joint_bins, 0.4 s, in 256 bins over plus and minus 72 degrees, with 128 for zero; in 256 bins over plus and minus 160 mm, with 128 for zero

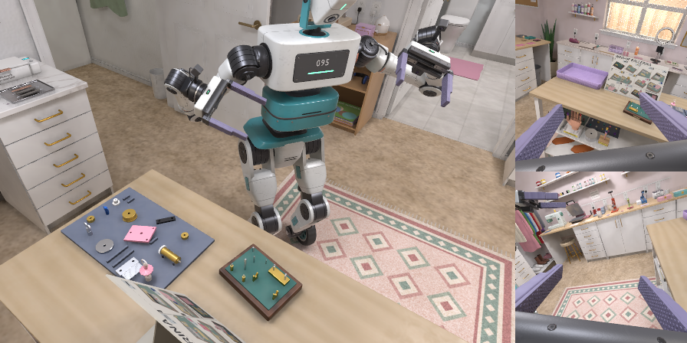R joints -36 21 79 143 -51 89 -15, 245 -279 1062, 62 73 -27, 61 -67 -43, 128. L joints 49 57 -11 139 -105 68 44, 450 135 1192, 72 -63 -30, -56 -77 29, 128. Torso joints 332. Base. Camera 1054 -628 1562, -71 33 -62, 38 92 6

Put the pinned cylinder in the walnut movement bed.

128 128 128 128 128 128 128 255 129 127 127 128 127 128 129 255 128 128 128 134
